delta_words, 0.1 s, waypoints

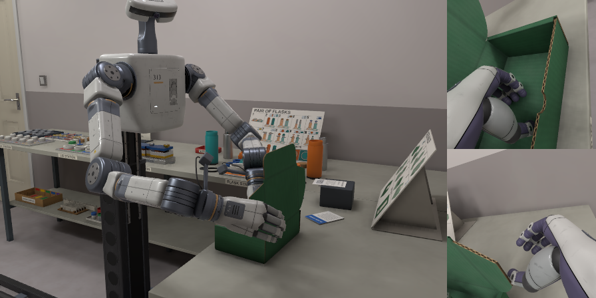R 105 345 845, 56 57 60, 80 -17 -58, 39, tips 14 20 124, 21 74 126, 4 74 125, -13 75 122, -27 76 110. L 91 462 1051, 0 100 3, -9 -2 100, 40, tips 15 -19 124, 21 -74 125, 4 -75 125, -13 -75 122, -27 -76 109. Base. Camera 1280, 0 20 98, 100 0 0

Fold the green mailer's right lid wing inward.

R left 17 down 1 away 22 tipaway 0 open 1t500499500l500500500 L down 9 away 2 tipaway 1 open 3t500500500i501493501m500500501r500500500l500500500 B500500500
